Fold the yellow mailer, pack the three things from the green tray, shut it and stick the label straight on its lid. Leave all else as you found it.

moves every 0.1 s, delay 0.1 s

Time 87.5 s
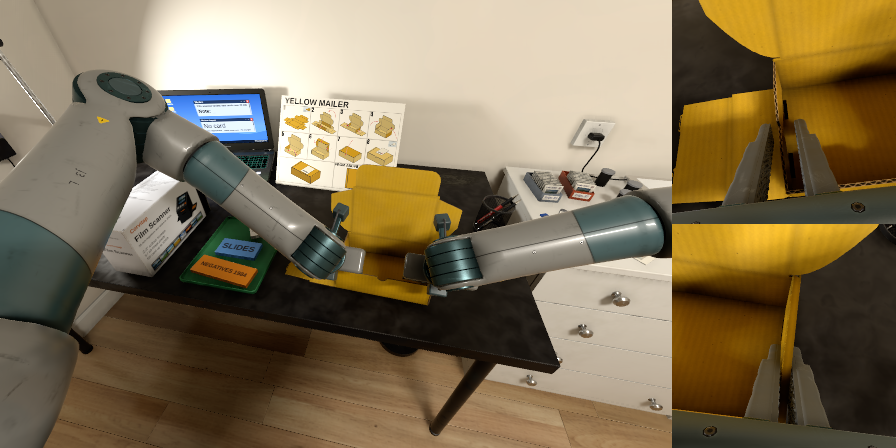C540 R557637359516582555597497476008e622547308 L505632369515576563597499477024e426535346 E512540

L531456486487501501500
L554470507480502501500
L568479520476502501476
L578487521475502500500
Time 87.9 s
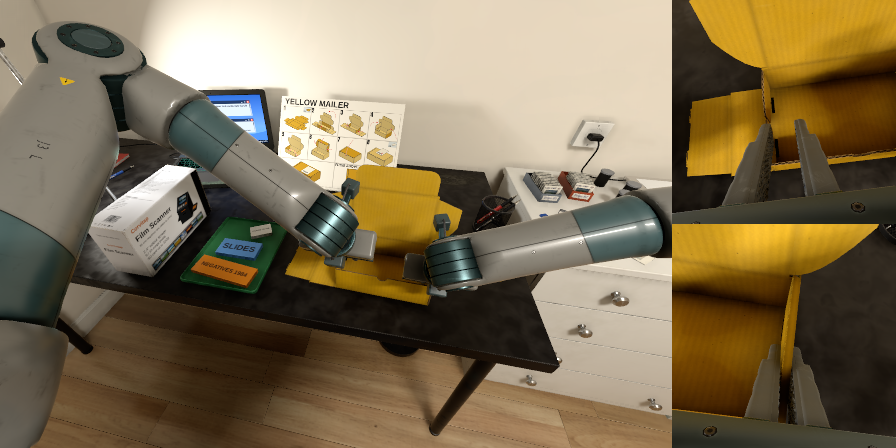C540 R557637359516582556597497476008e622547309 L513617364514584552597498477024e432520344 E512540

L582492517474503499500
L585499504474503499500
L584505494474503499500
L575512486478502499500
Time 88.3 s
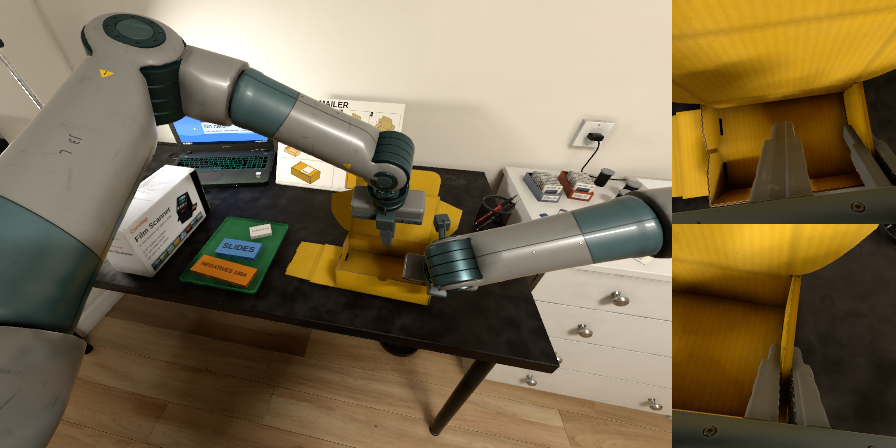C540 R557637359516582555597497476008e622547309 L534615369515594530597493476000e445522345 E512540

L562517485482502499500e558536502
L540522489488501499500e540530501
L521523493494501499500
L507523497
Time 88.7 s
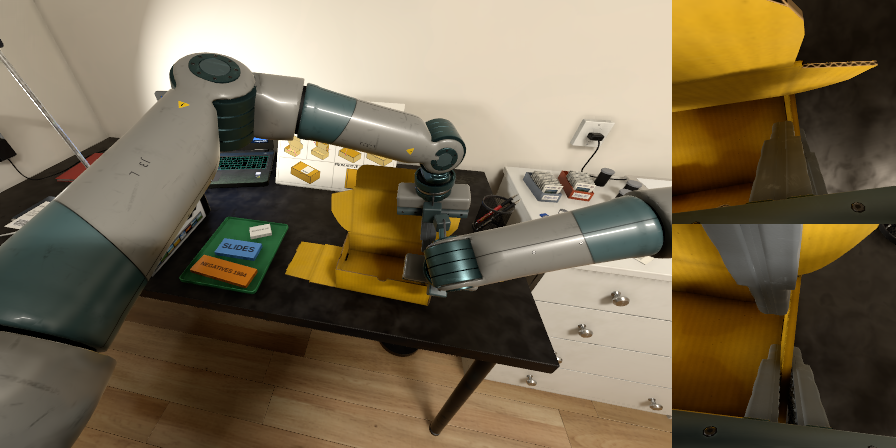C540 R556637359516582555597498476008e622547309 L556620366515598508596487476000e464534346 E512540

L501521499
L499522499
L498524500
L498525500
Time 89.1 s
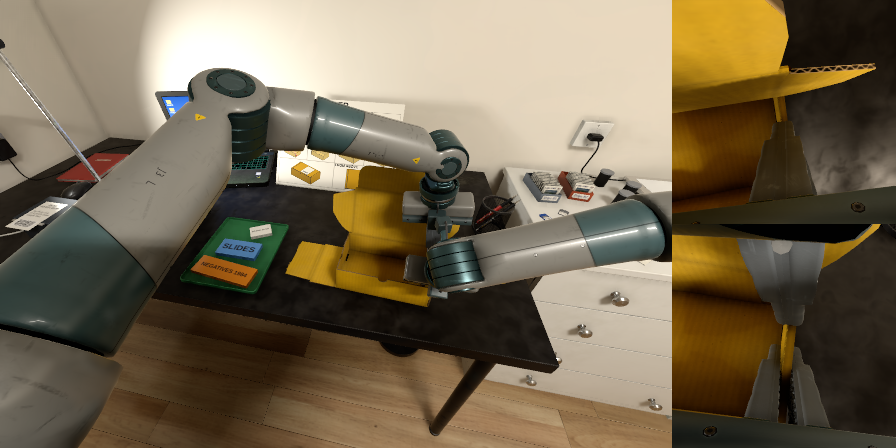C540 R557638359515582556597499476008e623549309 L558624366517598507596485476000e465536347 E512540

R499495500499500498510
R499495500499500498508
hold
hold
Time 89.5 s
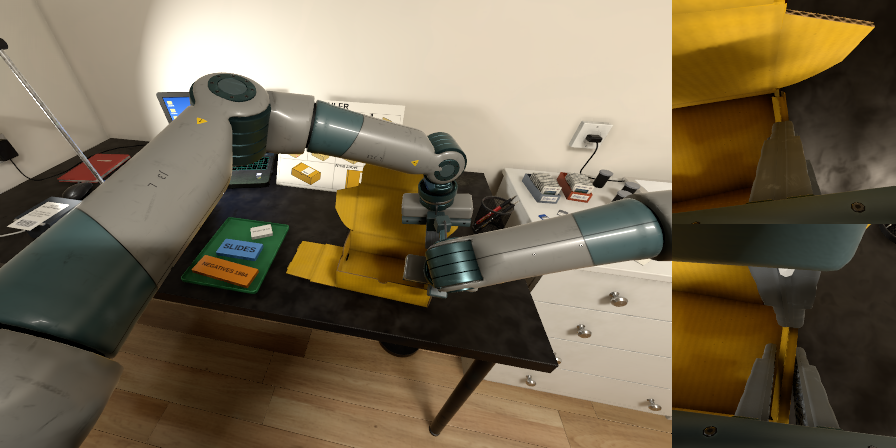C540 R557637360516582556597498476016e623548310 L558624366518598506596485476000e466537348 E512540

hold
hold
R500500501
hold
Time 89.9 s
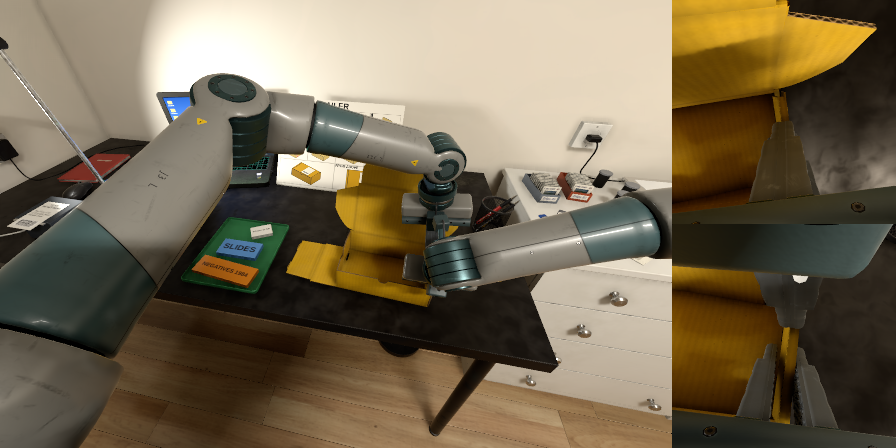C540 R557637360516582555597497476016e622548310 L558624366518598506596484476000e466537348 E512540

hold
hold
hold
R502500500
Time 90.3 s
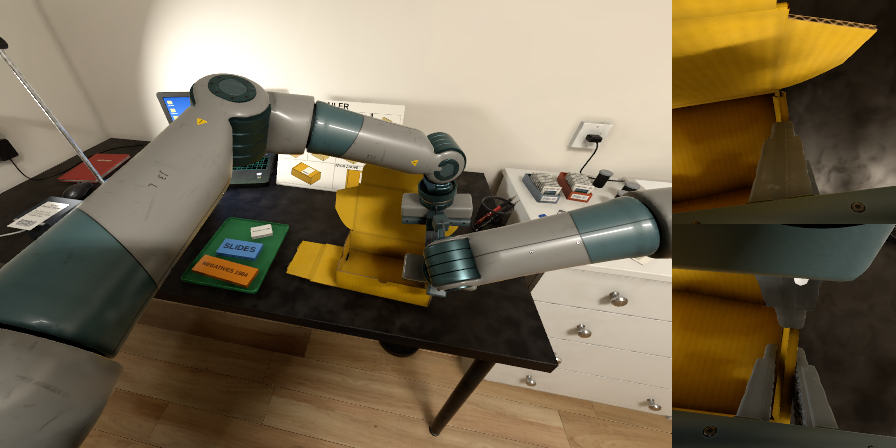C540 R557637360516582555597497476017e622548310 L558625366517598506596484476000e466537348 E512540

hold
hold
hold
hold
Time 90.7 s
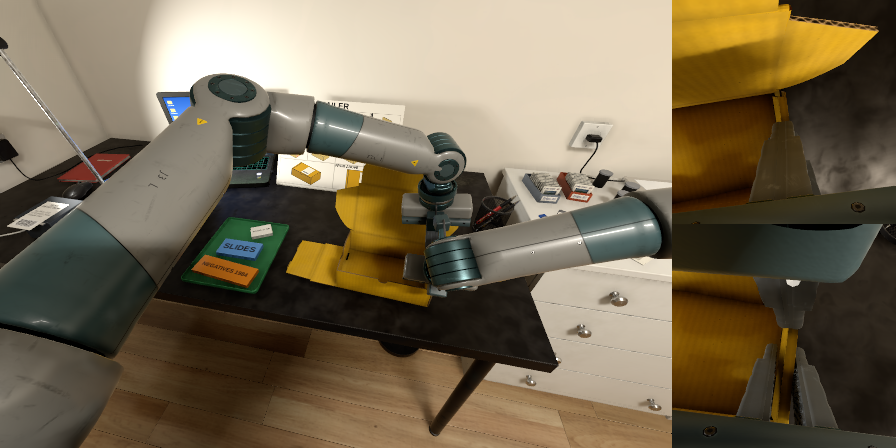C540 R557637360516582555597497476016e623548310 L558625366517598506596484476000e466537348 E512540

hold
hold
R500500501500500500484 L497500501
L492482501
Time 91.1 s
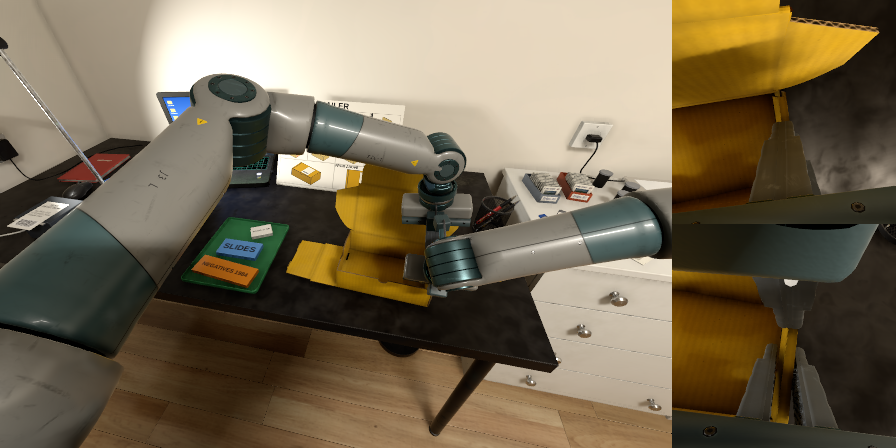C540 R557637360516582555597497476016e623548310 L558625366517598506596484476000e466537348 E512540

L470476504500500503500
L445473507500500505500
L422479510499500506500e442481503
R499500498 L411489511498500507500e436487502
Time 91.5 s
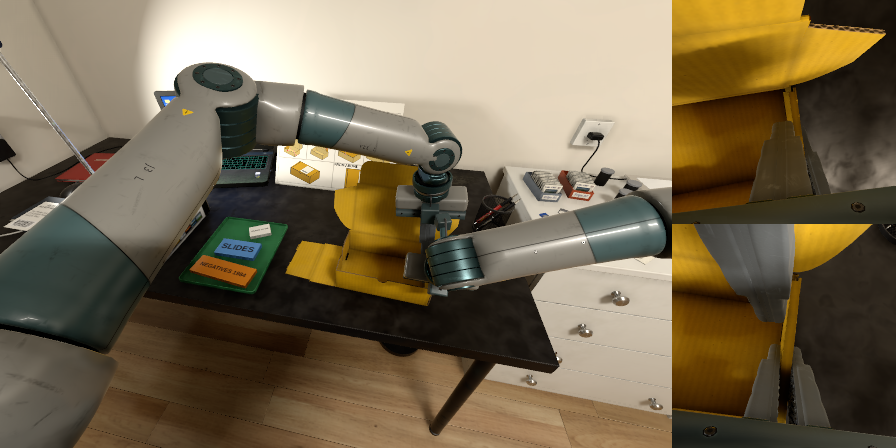C540 R557637359515582556597498476009e622547308 L548619366514599506596488476000e454532347 E512540

R499505499 L408495512497500508500e436492500
R500509499 L408498512496500508500e436494497
R500509499 L408499513496500508500
L408501514497500508500
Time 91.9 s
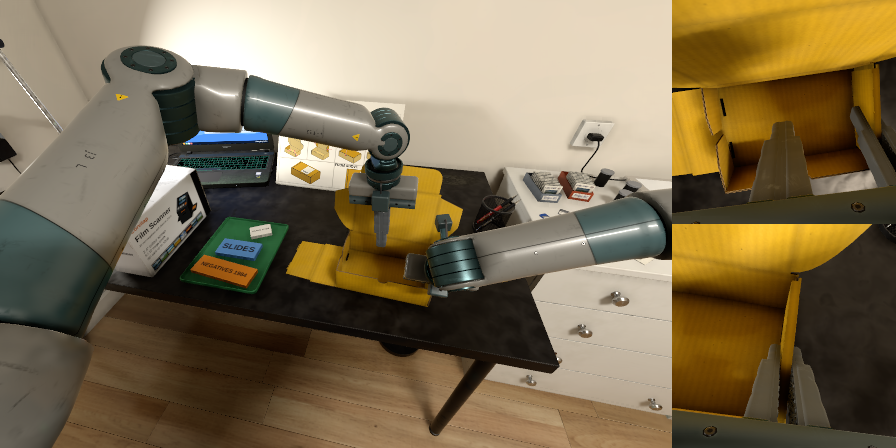C540 R557637359515582556597498476009e623547308 L525617370508600504597493476000e439529347 E512540

L410507515
L411512516498501504500
L413518517e435513485
L416523517
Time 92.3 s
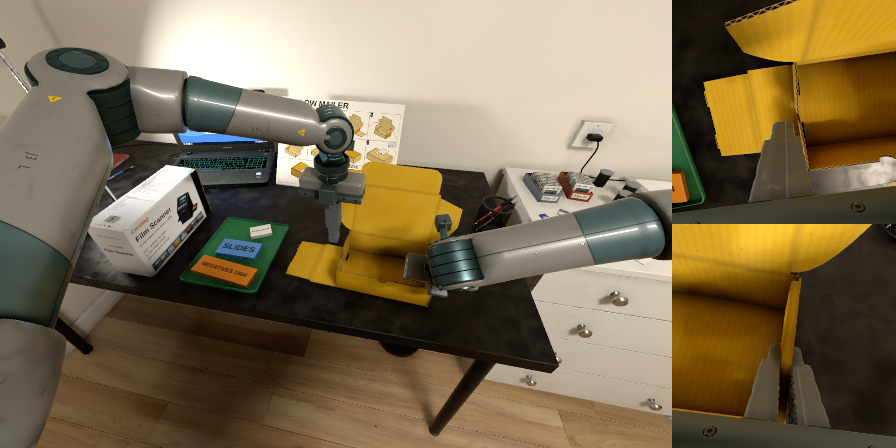C540 R557637360515582556597498476009e623548309 L494619375501600501597499476000e414531343 E512540

L426533516
L440542513
L461546508
L479543504
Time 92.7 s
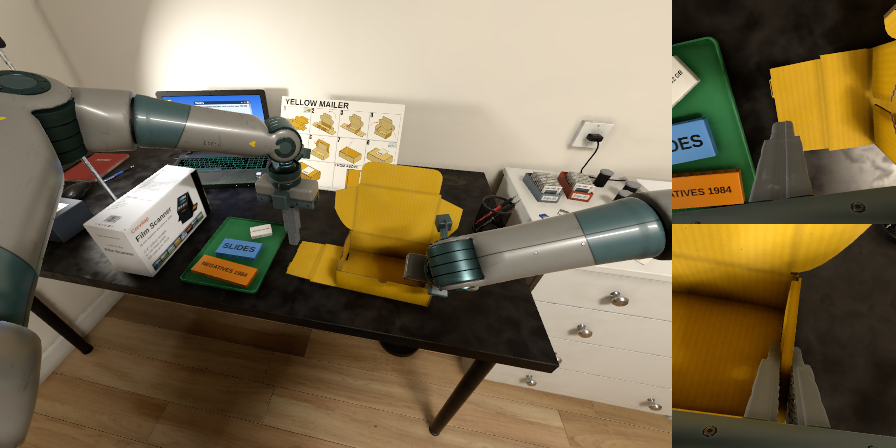C540 R557637360515582556597498476009e623548309 L471629380501600500597499475000e399538339 E512540

L492530501
hold
hold
hold
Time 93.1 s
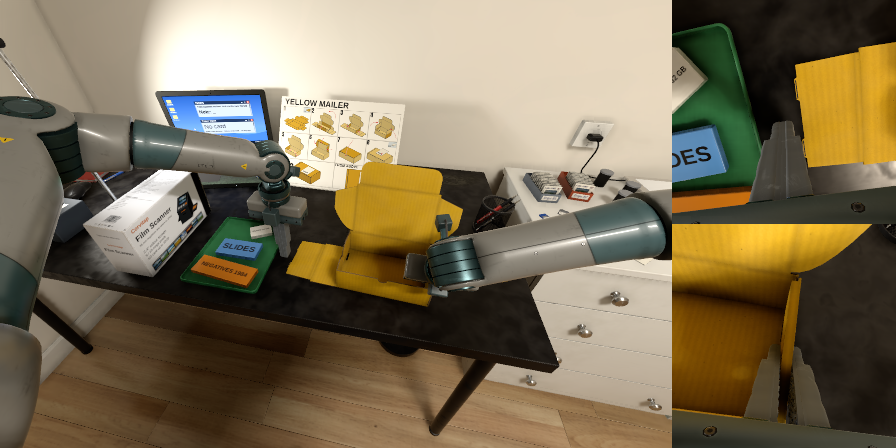C540 R557637360515582556597498476009e623548309 L468638380501600500597499475000e399542339 E512540

hold
L501500500
hold
hold
L502499500
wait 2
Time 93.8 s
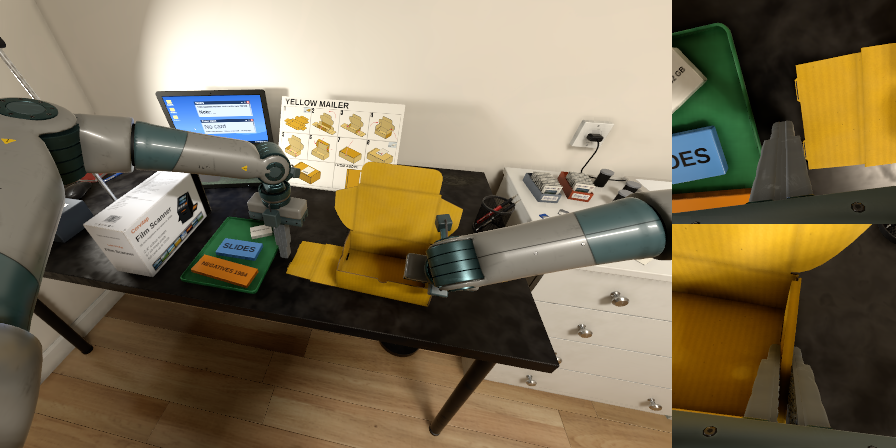C540 R557637360515582556597498476009e623548309 L468639380500600500597500475000e399542340 E512540

hold
hold
L502505501e506501503
L504510502500501500500
L506511502
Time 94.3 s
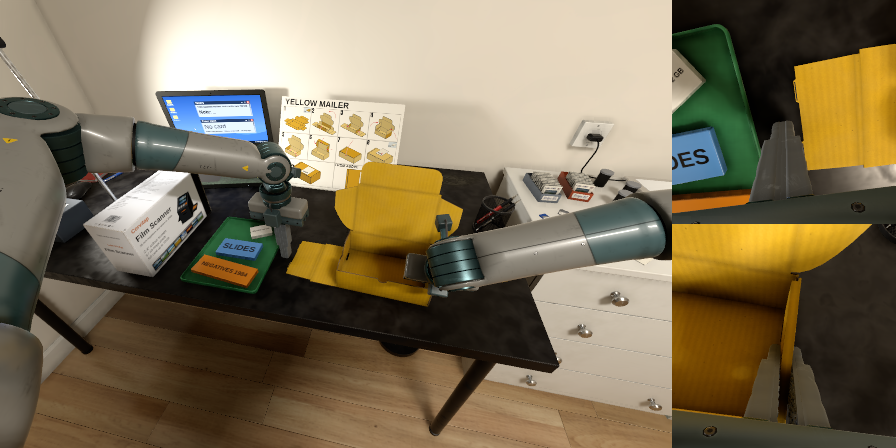C540 R557637360515582556597498476009e623548309 L468639381500600500597500475000e399542340 E512540

L508507500
L510503499
L512502497
L512501497
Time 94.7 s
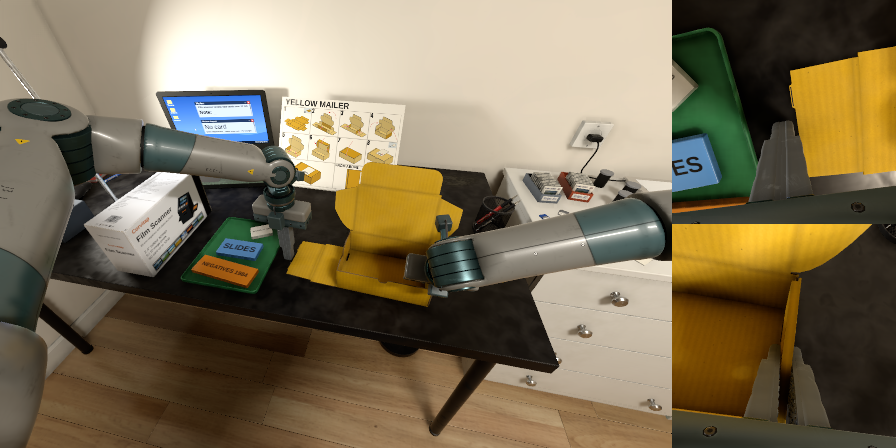C540 R557637360515582556597498476009e623548309 L470641381500600500597500475000e402543341 E512540

L510500497
L508498498
L508495498500500499500
L508490497
